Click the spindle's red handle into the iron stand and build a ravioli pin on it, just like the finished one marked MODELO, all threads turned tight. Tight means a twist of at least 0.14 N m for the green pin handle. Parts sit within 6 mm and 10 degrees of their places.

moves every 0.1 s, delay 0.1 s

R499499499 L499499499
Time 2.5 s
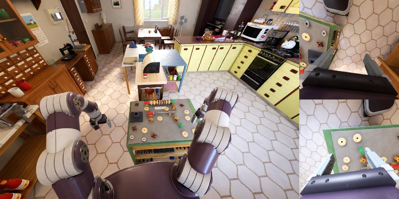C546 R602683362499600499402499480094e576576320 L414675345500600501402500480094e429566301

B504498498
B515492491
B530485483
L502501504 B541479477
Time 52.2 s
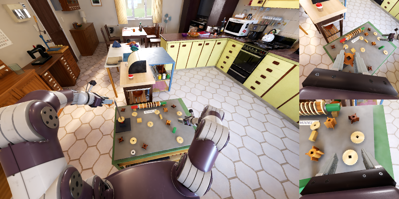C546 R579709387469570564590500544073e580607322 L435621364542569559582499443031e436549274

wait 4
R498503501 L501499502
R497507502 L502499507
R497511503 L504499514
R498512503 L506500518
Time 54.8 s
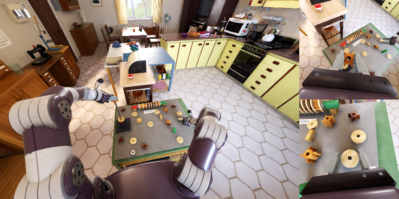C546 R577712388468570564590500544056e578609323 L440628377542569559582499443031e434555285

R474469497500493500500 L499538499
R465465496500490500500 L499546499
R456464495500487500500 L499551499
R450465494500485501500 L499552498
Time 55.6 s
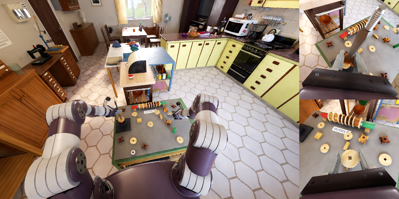C546 R542684384449571549569500572056e561584322 L440669377542569559582499443031e430577299

R446466492500484501500 L500542499
R446466492500483501500 L500533498
R446466492500483501500 L500520498
R447466492500484501500 L500510499500500500540
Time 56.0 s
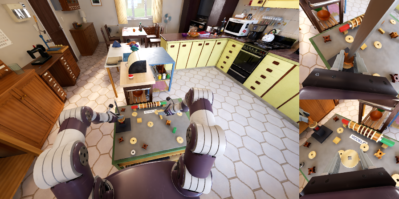C546 R519671382439570536551500586056e550574320 L440684377542569559582499443031e429588303

R446466492500484501500
R447466493500484501500
R447466492500484501500
R447466492500484500500 L499499498
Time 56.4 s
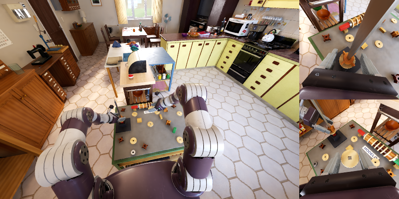C546 R497657379432570522530500595056e539567318 L440685377542569559582499443071e428589304

R447466492500484501500 L497498495
R448466492500485501500 L495497491
R449466492500485501500 L492495485
R449466492500485501500 L488494478500502500500
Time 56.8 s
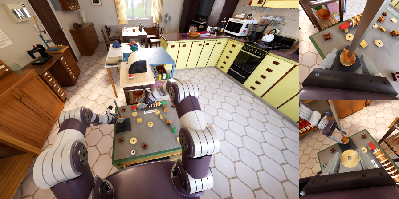C546 R475643376429570506509500600056e530563316 L438684373542569559582499443071e427587301

R449466492500484501500 L486494469500507500500
R451468492500485501500 L487496462500512500500
R457472494500487501500 L490498457500518500500
R466477495500490501500 L493499454500522500500
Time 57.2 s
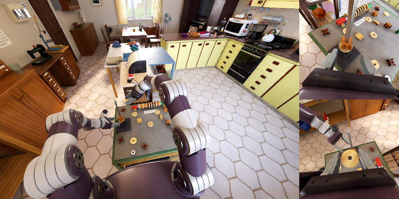C546 R455630373429570491487500599056e521565319 L432682359550569552572500431071e421584296

R476483496500493501500 L496500456500523500500
R485488497500495501500 L498501463499521500500
R493493498 L500501472499517500500
L501501482499511500500
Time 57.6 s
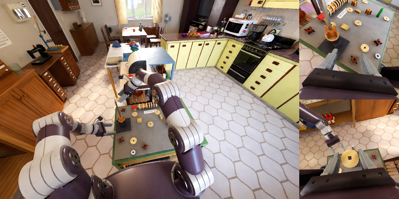C546 R447625372430570485479500598056e517568320 L431683343563569535549500413071e415584293

L501500490499506500500
L501499496500502500500
L501499499
hold
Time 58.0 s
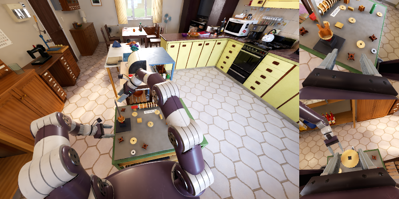C546 R447625372430570485479500598056e517568320 L430683341565569532545500411071e414584293

hold
hold
hold
R503499499 L503499500
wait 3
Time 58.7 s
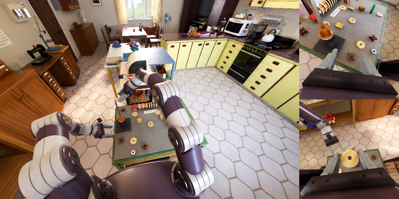C546 R448625372430570485479500598056e517568320 L431683341565569532545500411071e414584293

R497500499
R491500500
R483500501
R478500501
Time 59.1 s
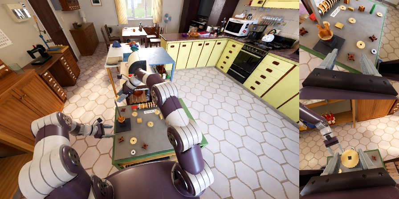C546 R443626373430570485479500598056e514570321 L431683341565569532545500411071e414584293

R479502501
R484503501
R491505500501500500500
R497507499
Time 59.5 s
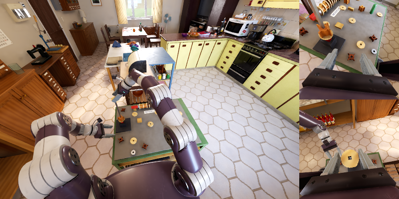C546 R436627374430570485479500598056e510574323 L431683341565569532545500411071e415584293

R500507499
R502504499
R502501499
hold
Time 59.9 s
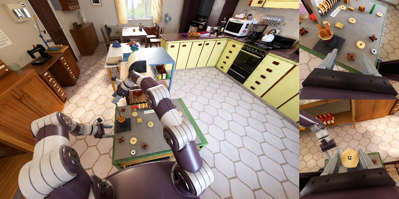C546 R436630374430570485479500598056e510575323 L431683341565569532545500411071e414584293

hold
R501502499
R501506499
R501514499
R501522499
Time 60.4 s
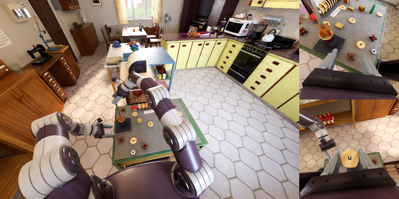C546 R436633374430570485479500598056e510576324 L431683341565569532545500411071e414584293

R501532498
R502540499
R502544499
R502545499
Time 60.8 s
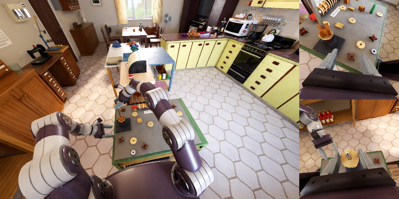C546 R436649373430570485479500598056e508583326 L431683341565569532545500411071e414584293

R502545499500500500500
R502544499
R502544499
R502542499
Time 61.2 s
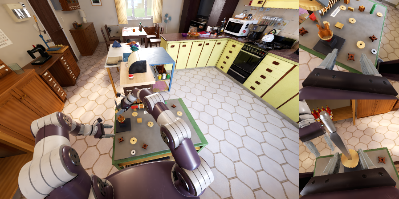C546 R436669373430570485479500598056e506594329 L431683341565569532545500411071e414584293

R502534499
R502527499
R502515498
R502507499500500500517
